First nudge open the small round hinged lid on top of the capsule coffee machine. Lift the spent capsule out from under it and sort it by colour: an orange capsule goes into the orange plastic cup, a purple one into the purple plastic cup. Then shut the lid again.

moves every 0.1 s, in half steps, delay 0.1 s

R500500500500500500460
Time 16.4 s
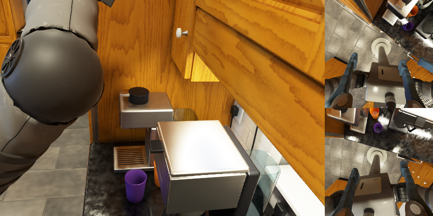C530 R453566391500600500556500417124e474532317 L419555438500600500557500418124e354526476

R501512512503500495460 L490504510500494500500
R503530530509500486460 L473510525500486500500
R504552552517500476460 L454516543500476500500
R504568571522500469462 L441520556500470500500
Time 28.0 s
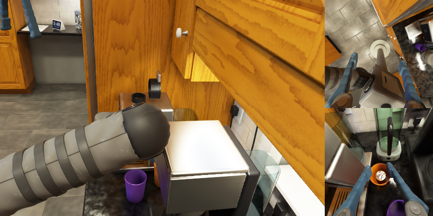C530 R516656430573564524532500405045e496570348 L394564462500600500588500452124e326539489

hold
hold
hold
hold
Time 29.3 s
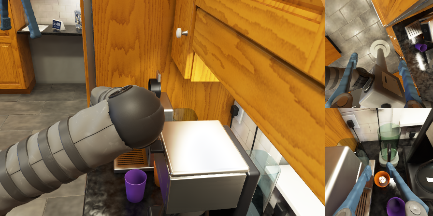C530 R516631429573563526533500406045e492557340 L394564462500600500588500452124e326539489

R499348506501498496460
R496348517501498496500
R490356537501498496500
R485366559501498494500
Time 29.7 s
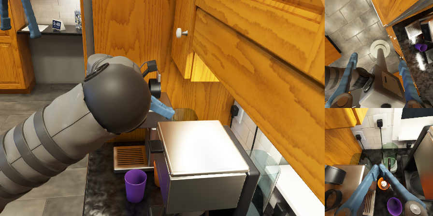C530 R516607430574561527534500406000e486546334 L394564462500600500588500452124e326539489

R477390587503498493500e456464569
R474412610
R478442620
R485466614501498496500
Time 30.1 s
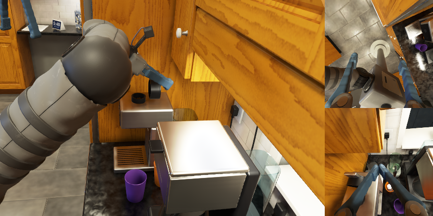C530 R512588442576559528535500406000e479539342 L394564462500600500588500452124e326539489

R496492599
R501510580
R493520551
R477522524502500500500
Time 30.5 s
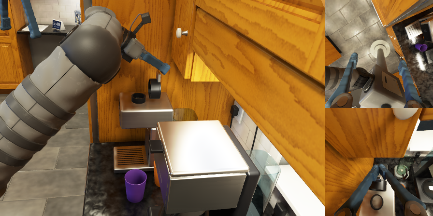C530 R511584459576558528535499406000e473540358 L394564462500600500588500452124e326539489

R455516502
R441510493500500502500
R426516488
R419528485497500505500
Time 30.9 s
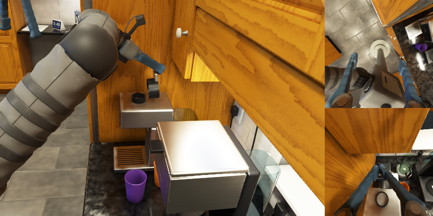C530 R506586461577557529535500406000e471540361 L394564462500600500588500452124e326539489

R416540484497500505500
R418544483497500505500e488496511
R422548483
R431550485498500502500
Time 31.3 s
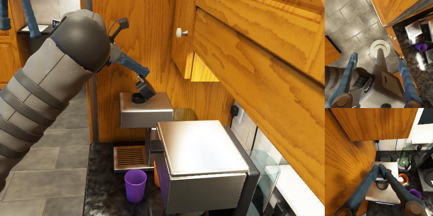C530 R492590459575559529535500406000e468538362 L394564462500600500588500452124e326539489

R444550486498500502500
R455546492499500504500
R468542493
R476536495
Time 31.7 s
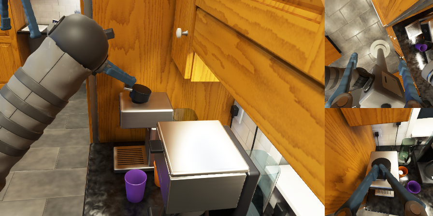C530 R483598457575560528536500407000e467538364 L394564462500600500588500452124e326539489

R485524497
hold
hold
hold
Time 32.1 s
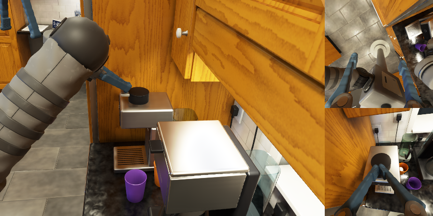C530 R480602456574561528535500406000e467539366 L394564462500600500588500452124e326539489

hold
R487486495
R471470488498496500540
R446454471498488500540
R428450455500480500540
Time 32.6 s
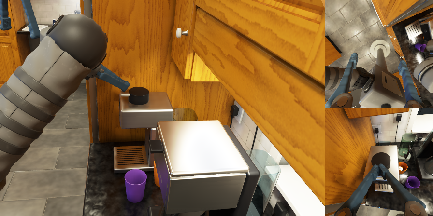C530 R477600455574561529536500407000e466538365 L394564462500600500588500452124e326539489

R415454443500472500540
R413460440500468500540e509474430
R422468446500470500540
R439476456498476500540
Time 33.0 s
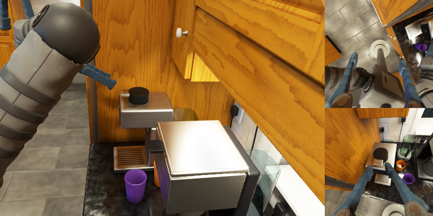C530 R464593446569561540550500413040e465532356 L394564462500600500588500452124e326539489

R461486472498486500540
R480494486498494500540
R493498495500498502540
R500500498500500502540
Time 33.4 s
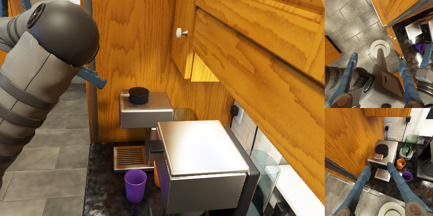C530 R458590442565561545557500418063e466530350 L394564462500600500588500452124e326539489

R500500500500500500540
R500500500500500500540
R500500500500500500540
R500500500500500500520
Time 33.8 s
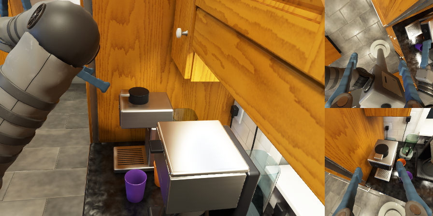C530 R457590442565561545557500418117e466530349 L394564462500600500588500452124e326539489

hold
hold
hold
hold
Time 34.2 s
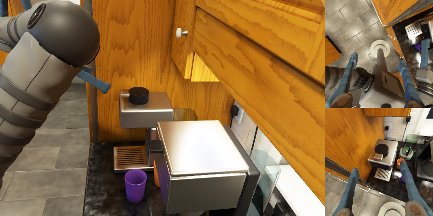C530 R457590442565561545557500418123e466530349 L394564462500600500588500452124e326539489

hold
hold
hold
hold
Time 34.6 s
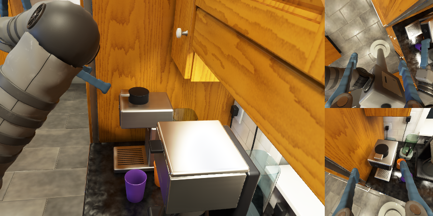C530 R458590442565561545557500418123e466530349 L394564462500600500588500452124e326539489

done
